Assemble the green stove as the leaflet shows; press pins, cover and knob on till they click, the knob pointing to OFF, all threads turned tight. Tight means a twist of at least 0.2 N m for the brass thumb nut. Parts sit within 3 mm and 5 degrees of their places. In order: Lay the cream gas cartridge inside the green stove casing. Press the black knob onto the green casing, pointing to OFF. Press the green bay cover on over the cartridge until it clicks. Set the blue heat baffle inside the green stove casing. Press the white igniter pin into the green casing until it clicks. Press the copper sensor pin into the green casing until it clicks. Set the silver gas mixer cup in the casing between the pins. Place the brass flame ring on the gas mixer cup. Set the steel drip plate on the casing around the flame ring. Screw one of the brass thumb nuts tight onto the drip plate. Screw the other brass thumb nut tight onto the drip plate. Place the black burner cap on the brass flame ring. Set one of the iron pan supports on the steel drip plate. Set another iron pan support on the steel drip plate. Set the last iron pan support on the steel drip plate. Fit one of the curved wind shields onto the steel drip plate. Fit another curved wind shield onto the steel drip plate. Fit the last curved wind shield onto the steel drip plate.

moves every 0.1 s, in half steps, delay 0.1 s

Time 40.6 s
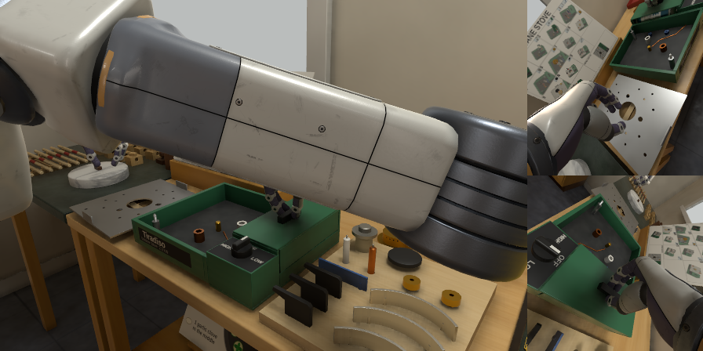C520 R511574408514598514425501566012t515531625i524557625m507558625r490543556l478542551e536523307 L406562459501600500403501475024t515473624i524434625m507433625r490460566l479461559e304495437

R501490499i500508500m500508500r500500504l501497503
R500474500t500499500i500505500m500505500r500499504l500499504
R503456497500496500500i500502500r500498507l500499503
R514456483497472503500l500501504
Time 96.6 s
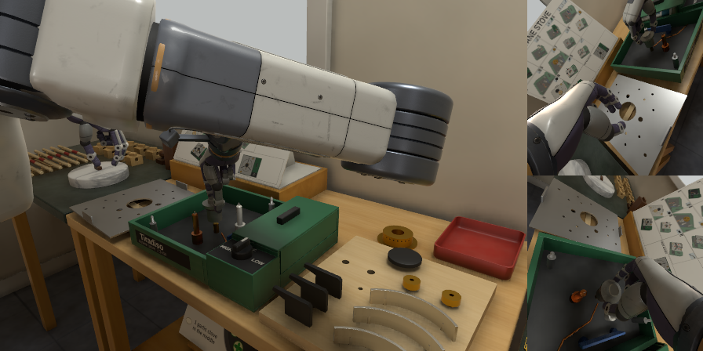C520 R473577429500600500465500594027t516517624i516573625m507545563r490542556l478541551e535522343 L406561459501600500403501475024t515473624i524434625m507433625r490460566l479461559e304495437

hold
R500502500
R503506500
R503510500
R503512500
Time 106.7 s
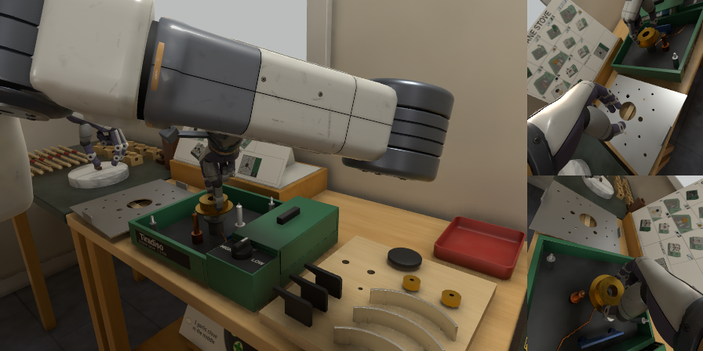C520 R473576429500600500465500594034t515513624i515579625m507545563r490543556l478542551e535521343 L406561459501600500403501475024t515473624i524434625m507433625r490460566l479461559e304495437

R499510499
R500510500
R500508500
R500510500
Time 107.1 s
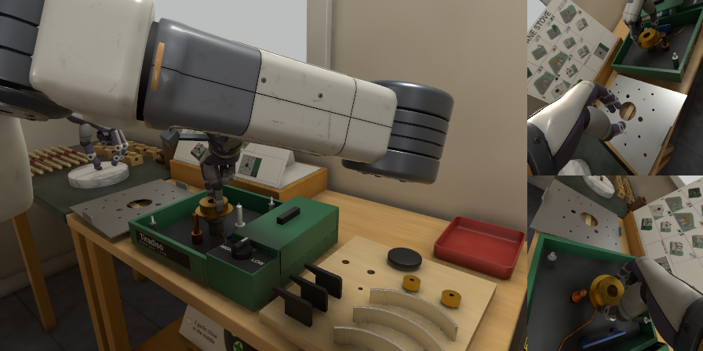C520 R473577429500600499465501594034t515513624i515579625m507545563r490543556l478542551e535522343 L406561459501600500403501475024t515473624i524434625m507433625r490460566l479461559e304495437

R500510500
R500510500
R500508500
R500506500
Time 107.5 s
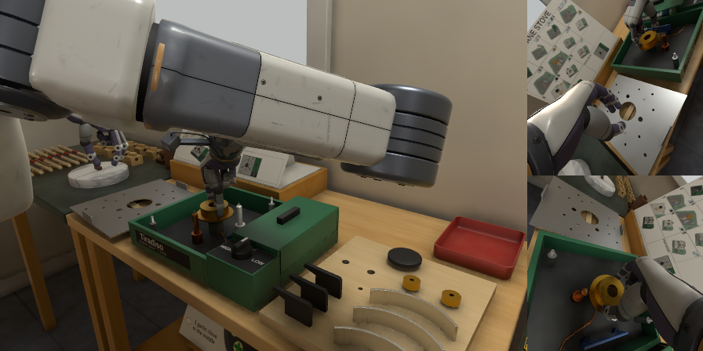C520 R473580429500600499465501594034t515513624i515579625m507545563r490543556l478542551e534523343 L406561459501600500403501475024t515473624i524434625m507433625r490460566l479461559e304495437

R500504500
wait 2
Rt501511499i501489499
R500498500t499500500i500499500
Rt500498500i500502500
R500494500t500496500i500504500
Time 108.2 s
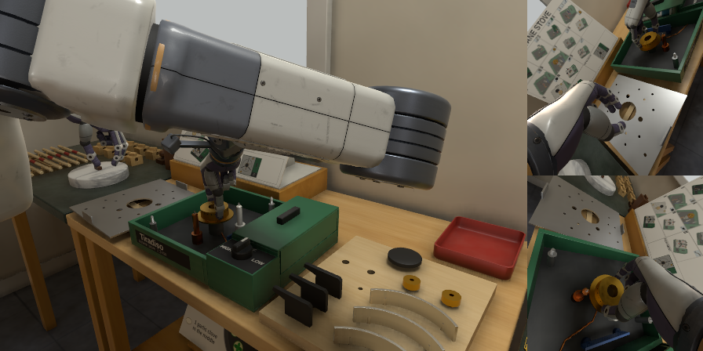C520 R473580429500600499465501594036t515512624i515580626m507545563r490543556l478542551e534523343 L406561459501600500403501475024t515473624i524434625m507433625r490460566l479461559e304495437

R500476500t500494500i500507500m500499503r500499502l500499501
R500456500t500494500i500507500m500500506r501496504l501498505
R500442500t500497500i500504500m500500506r500499505l500499503
R500444500m500500506r500499503l501498505
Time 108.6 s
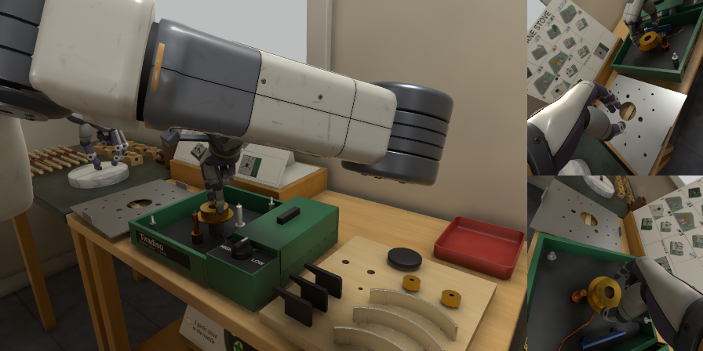C520 R473576429500600499465500594044t515506624i515587626m507544566r490542558l478541552e535521343 L406561459501600500403501475024t515473624i524434625m507433625r490460566l479461559e304495437

R500462500t500501500m500500505r500501505l501499504
R501484499m500499504
Rm500500503
R500500500r500500502l500500502
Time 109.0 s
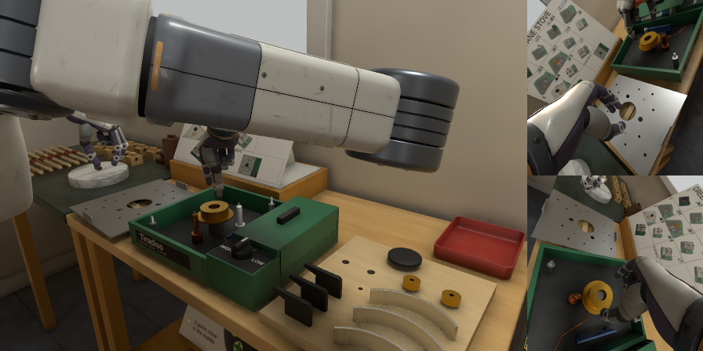C520 R473568429500600499465501594045t515506624i515588626m507544573r490541563l479539558e536518343 L406561459501600500403501475024t515473624i524434625m507433625r490460566l479461559e304495437

Rl500500501
Rr500499501
R497500506500504503500t500505500i500495500r500499501 L499502499500498500500t500497500i500503500m500504500
R483500534504518507500t500511500i500489500e489508528 L493508490499488499500t501488497i499505499m499506498r500500499l500499499
R467500565507536513500t500511500i500489500 L484514479496478499500t500497500i500503500m500503500r500500501l500499500
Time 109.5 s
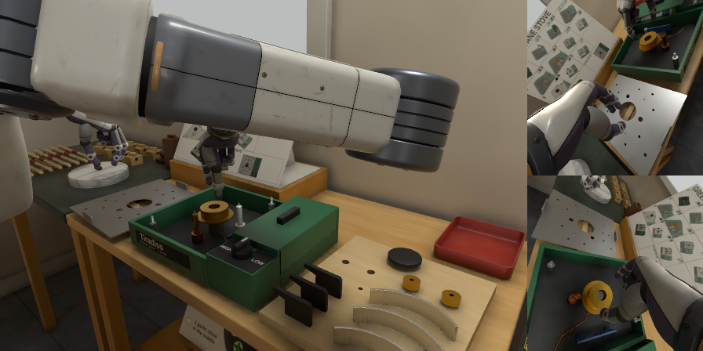C520 R473568429499600499466500594043t515507624i515587626m507544574r490541565l479539559e535519343 L406561459501600500403501475023t515472624i524434625m507434625r490460566l479461559e304495437

R447500597513552515500t500510500i500488500 L479518473496472499500t501484495i499507498m499508497r500500499l500500499
R437502615516564518500t500509500i500488500 L477522472496470499500t499504501i500498501m500499501r500500501l500500501
R432500624521568518500t500509500i500487500 L476524468494464497500i500499501
R430500625523568517500t500509500i500494500e400564607 L473528462494460497500
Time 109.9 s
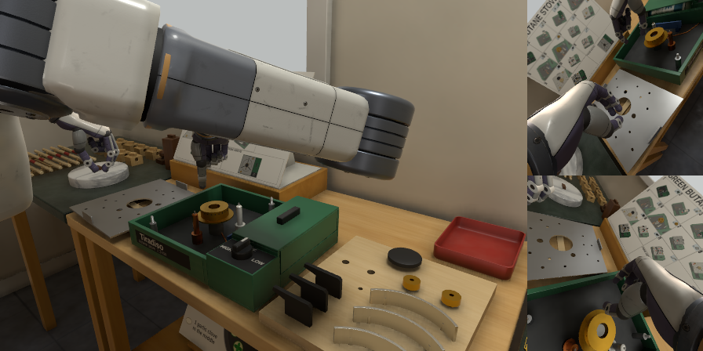C520 R464568446490599508496492600023t515520625i515572626m507544574r490540566l479539559e528526357 L403565454502600498409501459004t516460622i523440624m506441624r490460565l479461559e300497434

R430500625524568513500t500509500i500494500e385554608 L471530461494458497500
R429502624527568510500t500504499i500493498e368546606 L471530463496460496500
R429508621528566505500t500503500i500497500e355536596 L480530475496470496500
R433520611525560503500t500505499i501494499e349526585 L490530485497482497500
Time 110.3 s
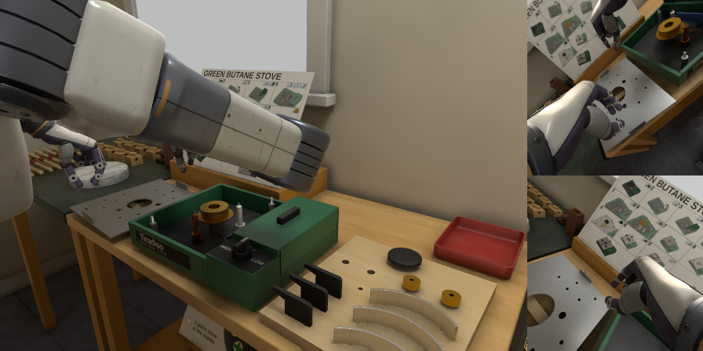C520 R450569471488595528541479589008t515530624i515562625m507544574r490540566l479539559e506537378 L398570447505600495423501436016t515469624i523438626m506437625r490460566l478461560e296501430

R453540580518542501500t501512497i502489497m500500497r500500497l500500498e380522553 L494532492497490500500
R475554543511524500500t500503499i500498499m499500500r499500500l501500500e425520522 L496530493500492500500
R494542514t500497501i499505501m500500501r500500501l500500501 L497518494
Rt499494502 L501508496500498500500
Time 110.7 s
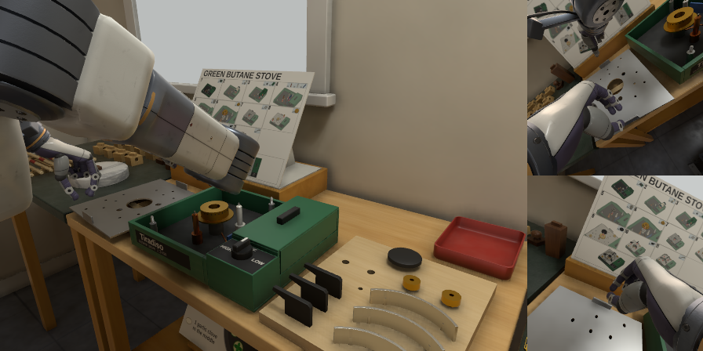C520 R440576488498591542566470569000t516537623i517555623m506544573r490540565l479539559e482542389 L396577444507600494430501428016t515469624i523438626m506437625r490460566l478461560e295504430

hold
L500500500
hold
R503510503i500501500 L499508501
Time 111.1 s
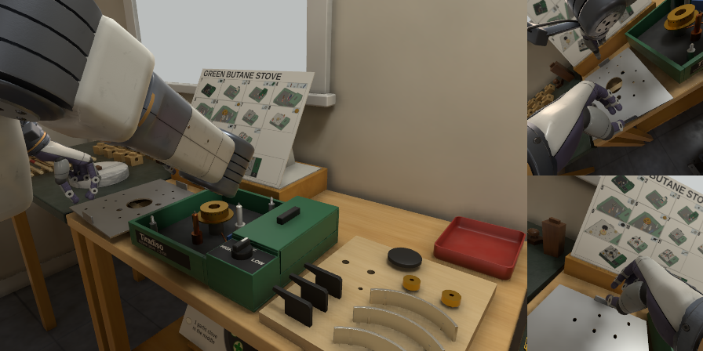C520 R440577488498590543567470568005t515532624i515561625m507544575r490540566l478539560e482542389 L396577444507600494430500428016t515469624i523438626m506437625r490460566l478461560e296504430

R506528506 L500526503
R506542508499500499500 L500540503
R504546510 L500544503
R503542506 L500540503
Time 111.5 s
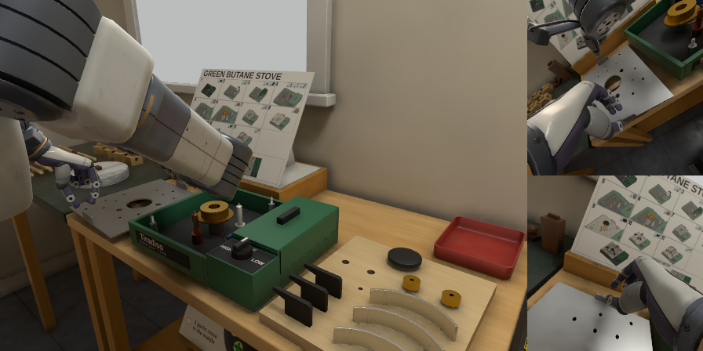C520 R441582489498591542566470568006t515532624i516562625m507544575r490540566l478539560e480544388 L396581444507600494430500428016t515469624i523438626m506437625r490460566l478461560e296506430

R503536500 L499536501
R501526499 L500526500
L500514500
hold
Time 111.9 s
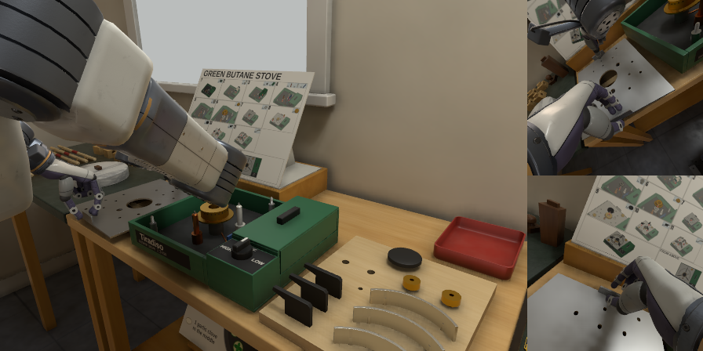C520 R442589489498591542566470568006t515532624i516562625m507544575r490540566l478539560e478546387 L396589444507600494430500428016t515469624i523438626m506437625r490460566l478461560e298509431

hold
hold
Rt500504500i500496500 Lt500496500i500506500m500505500
hold
Rt500504500i500495500 Lt500496501i500506500m500505500
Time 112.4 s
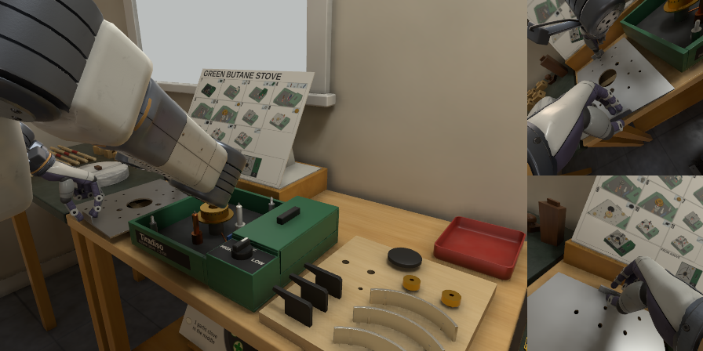C520 R442589489498591542566470568003t515534624i516560625m507544575r490540566l478539560e478546387 L396589444507600494430500428013t515468624i524440626m506439625r490460566l478461560e298510431

Rt500504500i501495500 Lt500496501i500507500m500505500
Rt500504500i501495500 Lt500496500i500506500m500505500
Rt500504500i501495500 Lt500494500m500505500
Rt500501500i500497500 L501502499499502501500t500494500i500501499m500505500
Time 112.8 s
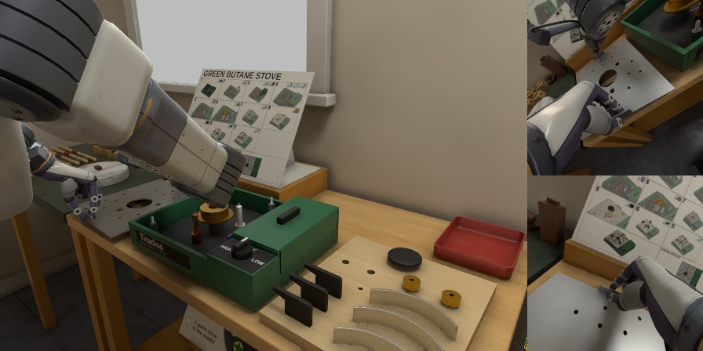C520 R442589490498591542566470568000t515538625i516555626m507544575r490540566l478539560e478546387 L396589445507600494430501428002t515463625i524446627m506445626r490460566l478461560e298509431

Rt501513495i502487495m500500498r500500498l501500498 Lt501494498i499507498m500503498
Rt503526488i505475487m500500497r500500497l501500497 L499502499t502481492i497513495m499509495r500500497l501500498
Rt504534482i507468480m500500497 Lt504469484i495519492m499514491
R500500500i507470481m500500497r500500497l501500497 L499500499t505466481i494520490m498516490r500500497l501500497
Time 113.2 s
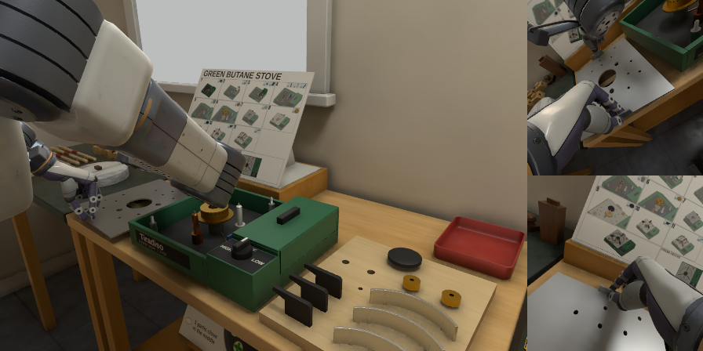C520 R442589490498591542566470568000t516539624i516552625m507544572r490540564l479539558e478546387 L396589445506600494430500429000t515461625i525447626m506447625r490460565l479461559e298509432

Rt504533483i507469481m500500497r500500497 Lt504467482r500500497l501500497
R501484501m500500497l501500498 L500484500m496515491r500500497
R501454501m500500497r500500497l500500498e513482510 L500456500r500500497l500500498
R506420497e527470513 L506422494r500500497l500500498e489464497
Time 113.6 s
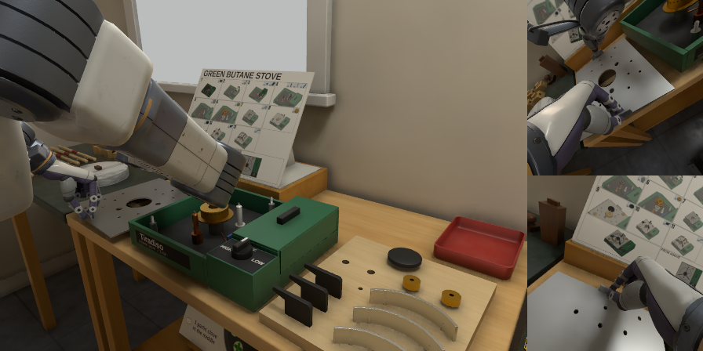C520 R442588490498591542566470568000t516540624i517553625m507544569r490540561l480539555e478546387 L396587445506600494430500429000t515460624i524448626m508447625r490460562l479461556e298509431

R514394489m500500497r500500497l500500498e540464511 L514396486500498500500e494458500
R539402471501498499500e562472491 L541402467t505468483r500499497l500499498e526470525
R576432448501496499500m500500497r500501498l500501498e592486461 L580434441500496500500e578496560
R605470427500496500500e614498433 L610470420e635520588
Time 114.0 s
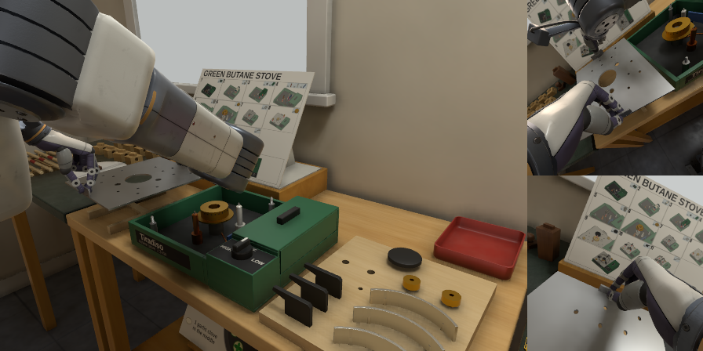C520 R446570486499591542566469569000t516540624i517553625m507544566r491540558l479539553e486540388 L401570441507600494431500428000t515460624i524448626m507447625r490460558l479460553e298503432

R620490418500496500500m500501497e618502414 L625490410499496501500r500499498l500499498e670534589
R621496417500494500500r499501499l500501499e612498403 L627498408500496500500e692540573
R618498414500494500500e605490393 L624498406500494500500e701542549
R615496414500494500500e597482387 L619500407500494500500r499498499e702540522
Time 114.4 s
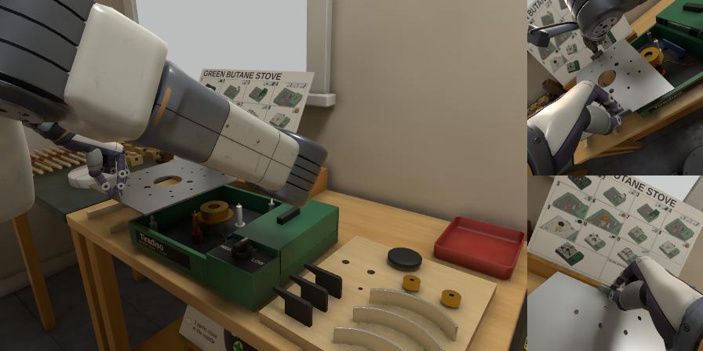C520 R469568471497591542564469571000t516540624i517553625m507545563r490541557l479541552e508540374 L425568424507600494433500426000t515460624i524448626m507447625r490459556l478459551e328508449

R617498416500496500500r500501499l500501499e590476383 L622498407500496500500e698534498
R604504426500496500500e571474393 L610504420500496500500e668530483
R579510443500496500500 L583510439e621526476
R548510466 L548514463
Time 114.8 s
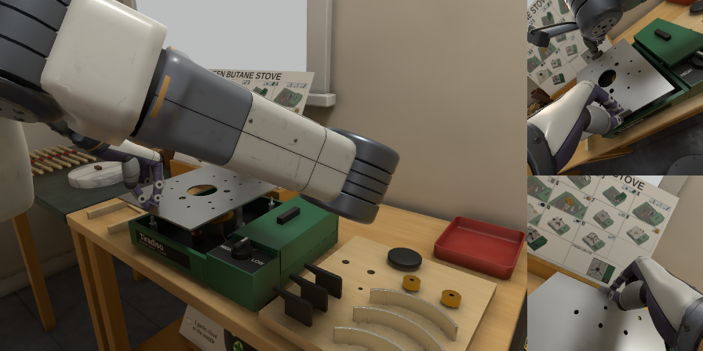C520 R491569455495591542561469573000t516540624i517553625m507545563r490542556l478542551e527535349 L449568406506600495436500423000t515460624i524448626m507447625r490457556l478459551e371516450

R520506486 L518508484
L503504497
hold
hold
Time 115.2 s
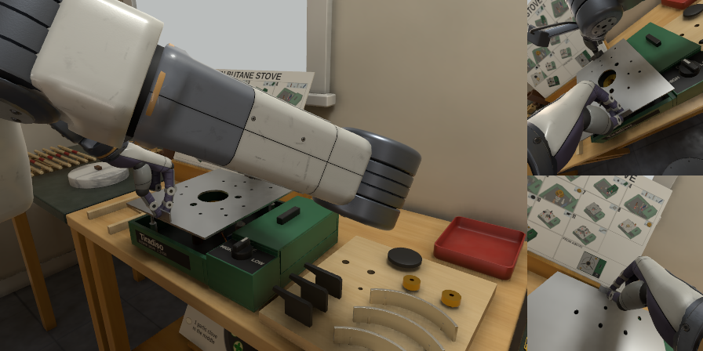C520 R493570453495591542561470573000t516540624i517553625m507545563r490542556l478542551e528535346 L452570404507600495436500423000t515460624i524447626m507447625r490457556l478459551e375518448

hold
R501502499 L497504503
R503504500500502497500 L496508504499502499500
R503506500 L496510504
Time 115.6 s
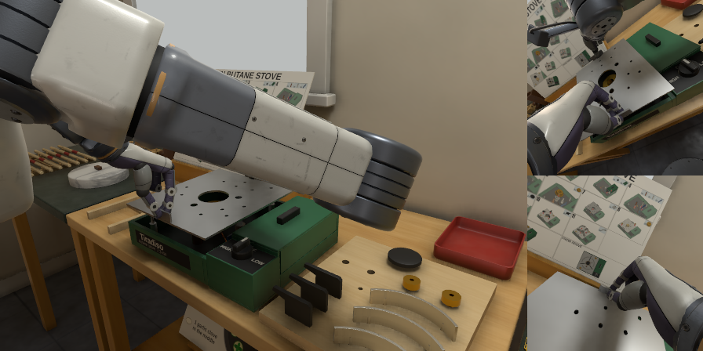C520 R494570453495591542561469573000t516540624i517553625m507545563r490542556l478542551e528535345 L452570404507600494436500423000t515460624i524448626m507447625r490457556l478459551e375518448

R501506501 L497508503
R500508500 L499508501
R500508500 L499510501
R500510500 L497512500
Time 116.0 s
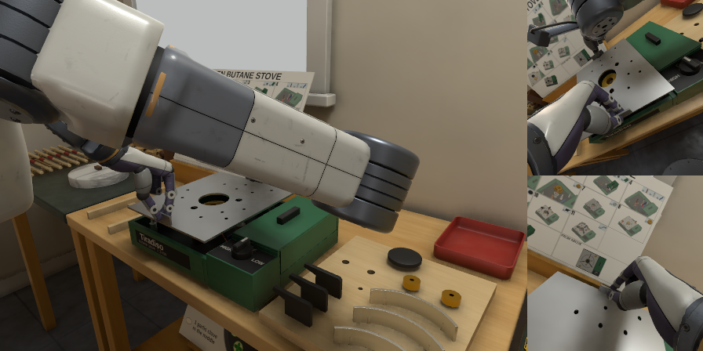C520 R494572453496591542561469573000t516540624i517553625m507545563r490542556l478542551e528536345 L452572404508600494436500424000t515460624i524448626m507447625r490457556l478459551e374519448

R501510501 L499512501
R500510500 L499512501
R500510500 L499512501
R500510500 L497512500
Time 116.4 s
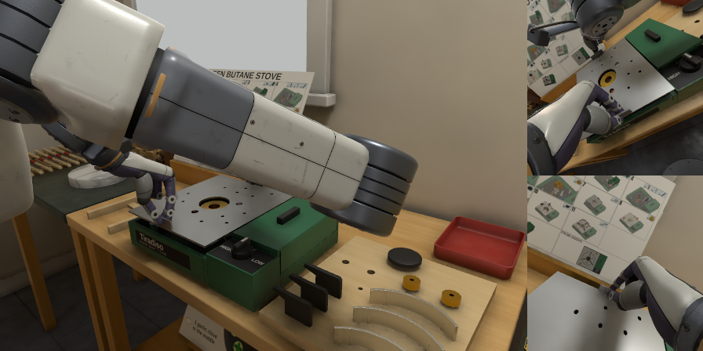C520 R494574453497591542561469573000t516540624i517553625m507545563r490542556l478542551e527537345 L452574405508600494436500424000t515460624i524448626m507447625r490457556l478459551e373521448

R500510500 L499510499
R500510500 L499510499
R500510500 L500510500
R500510500 L500510500
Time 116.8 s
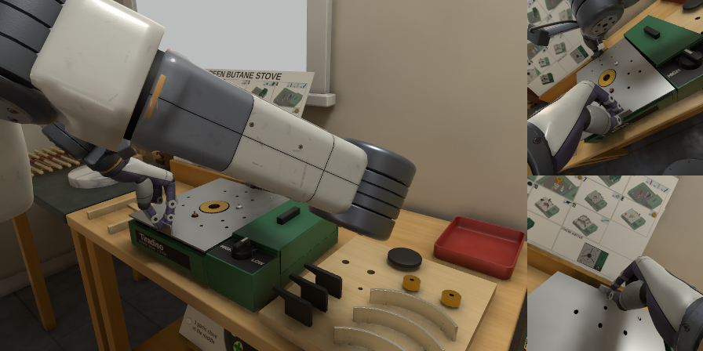C520 R494576453497591542561469573000t516540624i517553625m507545563r490542556l478542551e527538345 L451576405508600494436500423000t515460624i524448626m507447625r490457556l478459551e373522448

R500510500 L499510499
R500510500 L499510499
R500510500 L499510499
hold
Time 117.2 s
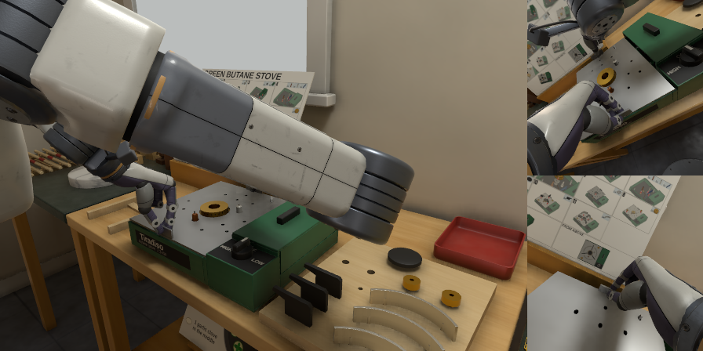C520 R494579453496591542561469573000t516540624i517553625m507545563r490542556l478542551e527539345 L451579405508600494436500424000t515460624i524448626m507447625r490457556l478459551e373523447

hold
hold
R501500501t502525488i505475487r500501500 Lt504475489i496515494m498511494
R501498501t501509497i502491497 L500500500t501491497i499505498m499504498
Rt500499500i500501500r500499500 Lt500501500i500499500m500499500
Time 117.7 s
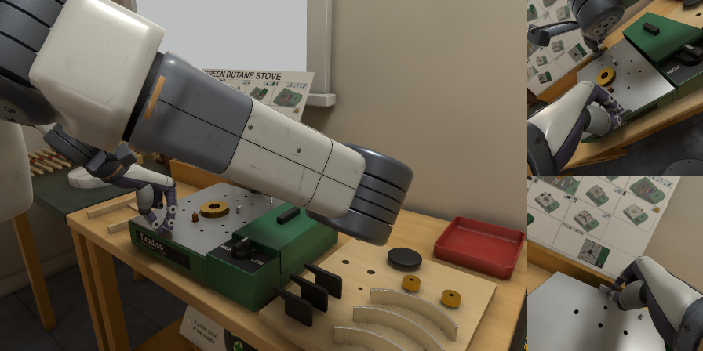C520 R494579453496591542561469573000t516540624i517553625m507545563r490543556l478542551e526539345 L451579405508600494436500424000t515461624i525447626m506447625r490457556l478459551e372523447

R501492501t500497500i499503500r500499500 L500494500t500503500i499497500m501497500e499492504
R500474500t500495500i499505500 L500478500t500505500i499495500m501495500e501480507
R503450497499498499500t500484499i499518499m500499505r500499504l500498504 L499456501t500513500i499485499m501487500r500502504l500500503e503470508
R518436479496486499500t500480499i499518500m500499504l500499503 L497430503500502500500t500511500i499487499m500489500r500501504l500501503e500460511
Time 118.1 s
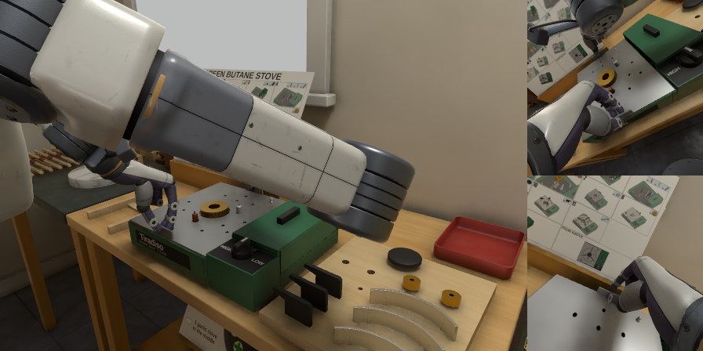C520 R494576453497591542561469573001t516535624i516557625m507545563r490542556l478542551e527538345 L451576405508600494435500424006t515465624i524443626m507443625r490457556l478459551e373522448

R538436456493470499500t499486500m500499508r500499507l501498506 L489418511500504500500t500506500i500492499r500502507l501502506e487448516
R563460425487448499500t499495500m499500506l501499503 L466434540501512501500i500499500m499498500l501501503
R578482403484434496500m499500506r500499503l500500502e554386368 L443460567503522503500r500500504l500500503
R574496410487438496500m500500504r500500502l500500502e537390385 L437484573503524503500r500500502l500500502
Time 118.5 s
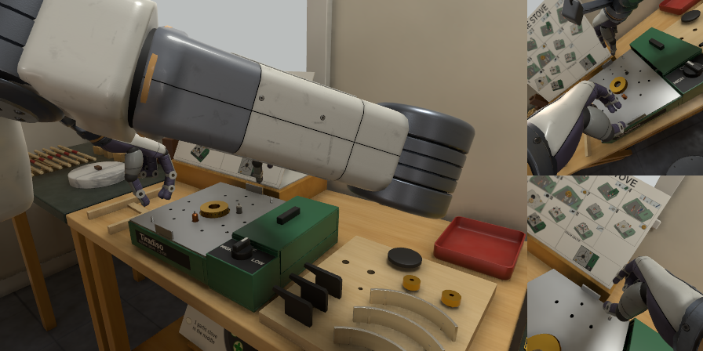C520 R503566443489593534541473587024t515519624i515573625m506544571r490540563l479539556e535526334 L447563409507600494431500427024t515473624i524433625m506433625r490459563l478460556e369513451

R559496429490450496500m500500502r500500502e518420419 L443494561503520503500r500500502
R550500440491458497500m500500501e507444442 L451500553501518501500
R550500443493460496500r500500502l500500502 L458500551501516501500r500500502l501500501
R552500442493460496500 L458500551501516501500l501500501
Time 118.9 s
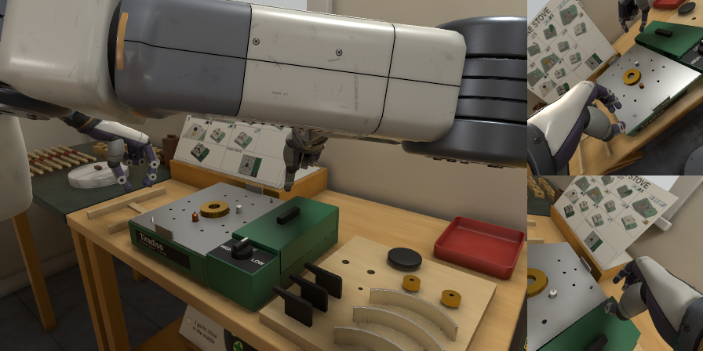C520 R514566428482596523509479597024t515520624i515574625m506544574r490540565l478539558e540509316 L436562421505600495422500438024t515473624i524433626m506433625r490459565l478461558e346506453

R549500442493460493500 L457500550503516503500
R545500443493460493500 L455500551503516503500
R549500439494454492500 L452500554501518501500
R562500423493444490500 L440502567503522503500
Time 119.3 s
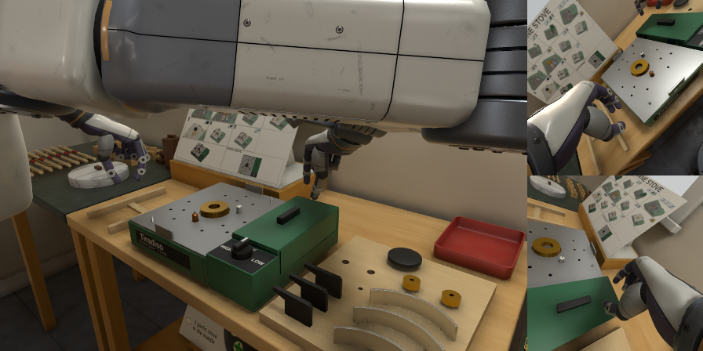C520 R524566417482597514482483597024t515520624i515574625m506544574r490540566l478540559e540505308 L427561431502600496415500447024t515473624i524433626m506433625r490459566l479461559e329503450

R574500407493432487500 L429500578504528501500
R580498396496426484500 L422498588504530501500
R583498390497422483500 L422500588504530501500e420474455
R590500386498418482500 L433500577504524501500e442480465
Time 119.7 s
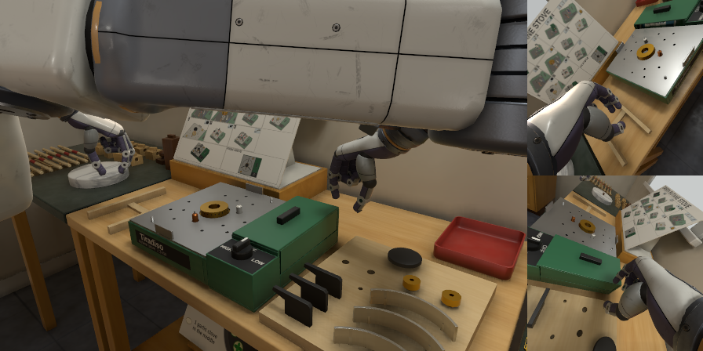C520 R539565398488599504441490580024t515520624i515574625m506544574r490540566l478540559e539504304 L413562446501600498407500463024t515473624i524433626m506433625r490459566l479461559e310499442

R588506388498420482500 L451500558504520501500e462490476
R574530405498432484500 L473500530e480496486
R557558425500448489500
R532576456499468493500 L499500501
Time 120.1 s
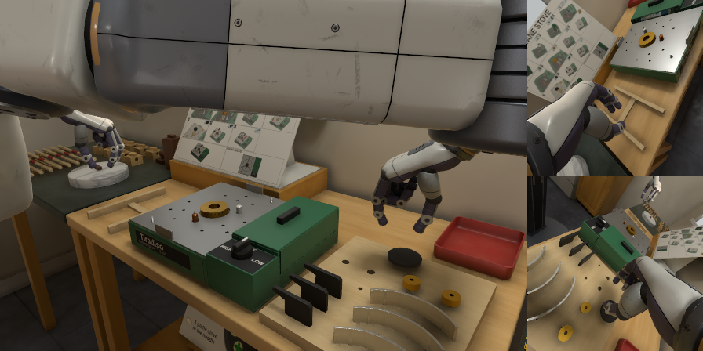C520 R555568378498600501410498543024t515520624i515574625m506544574r490540566l478540559e539503304 L404561456500600500404500473024t515473624i524433626m506433625r490459566l479461559e302496436

R515574481
R501548499
hold
hold
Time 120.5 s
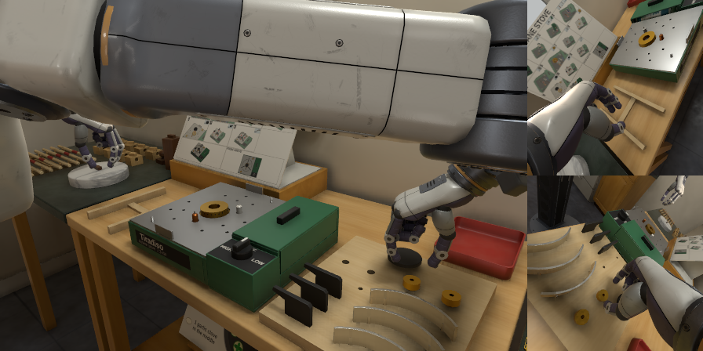C520 R558580375500600500406500534024t515520624i515574625m506544574r490540566l478540559e539507307 L405562456500600500404500473024t515473624i524433626m506433625r490459566l479461559e302496436

hold
R500500500
R501514501
R501534504
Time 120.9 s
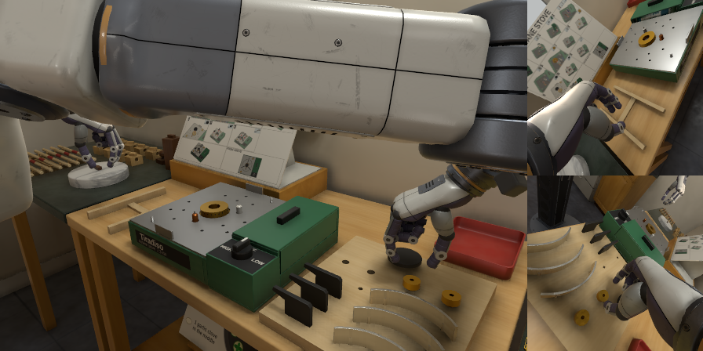C520 R558580374500600500406500534024t515520624i515574625m506544574r490540566l478540559e539507307 L404561456500600500404500473024t515473624i524433626m506433625r490459566l479461559e302496436

R501550504
R503550503
R501538501
R500520500
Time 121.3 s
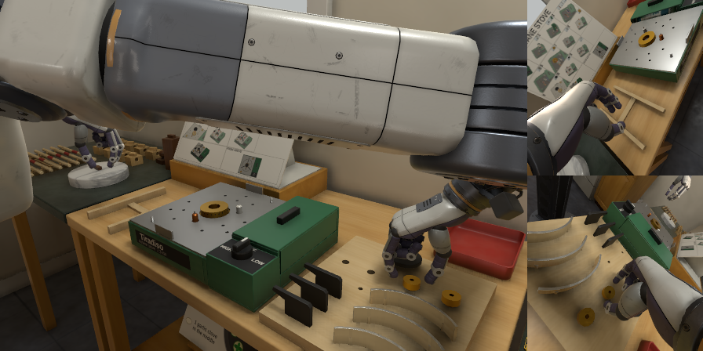C520 R558590375500600500406500534024t515520624i515574625m506544574r490540566l478540559e539511310 L404561456500600500404500473024t515473624i524433626m506433625r490459566l479461559e302496436

hold
hold
hold
Rt500504500i500496500
hold
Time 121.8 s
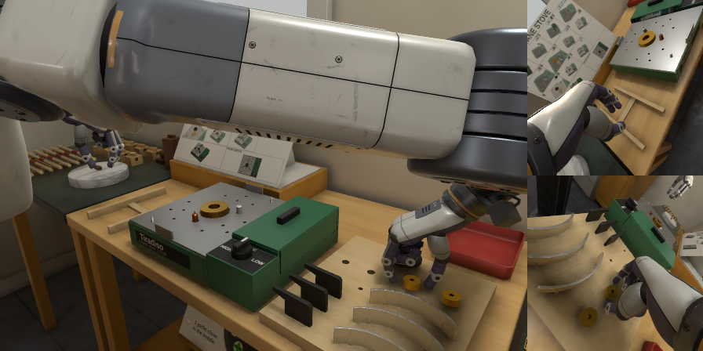C520 R558591375500600500406500534023t515520624i515573625m506544574r490540566l478540559e539512311 L404561456500600500404500473024t515473624i524433626m506433625r490459566l479461559e302496436

Ri500496500
Rt500503500i500496500
Ri500496500
Rt500503500i500496500
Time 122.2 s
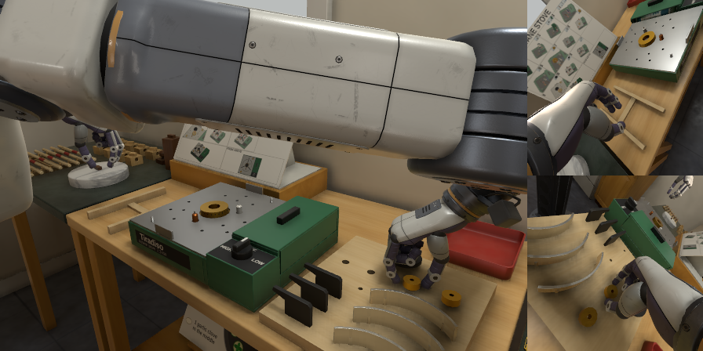C520 R558591375500600500406500534017t515524624i515569625m506544574r490540566l478540559e539511311 L404561456500600500404500473024t515473624i524433626m506433625r490459566l479461559e302496436

Ri500496500
Rt500503500i500496500
Ri500496500
Rt500498500i500495500
Rt500504499i500495498r500500499
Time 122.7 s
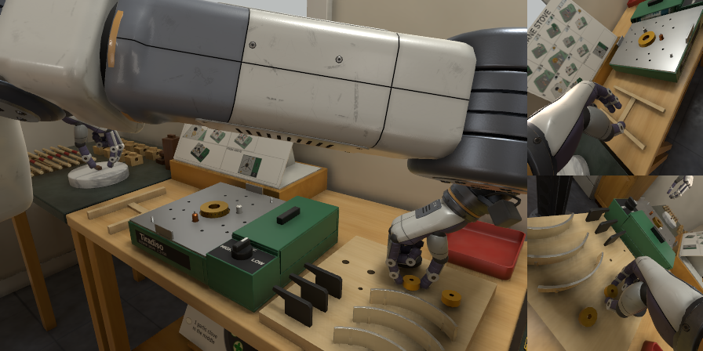C520 R558590375500600500406500534012t515527624i516564626m506544574r490540566l478540559e539511311 L404561456500600500404500473024t515473624i524433626m506433625r490459566l479461559e302496436

Rt501511497i501489496m500500497r500500497l501500498
Rt502519495i502486495
Rm500500497r500500497l501500497
Rm500500497r500500497
